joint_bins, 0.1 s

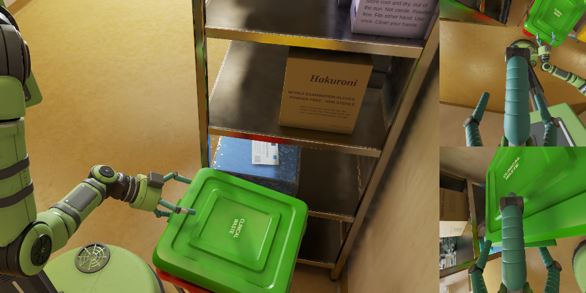R joints -20 24 -40 100 121 61 -53, 350 -224 827, 77 -34 -53, -60 -68 -43, 102. L joints 113 13 -83 90 113 -101 81, 413 -9 1306, 0 0 -100, 0 -100 0, 102. Torso joints 889. Camera 85 -790 1638, 39 60 -70, 84 -55 -1

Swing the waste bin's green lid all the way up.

128 128 128 128 128 128 128 255 128 128 128 128 128 128 128 255 128
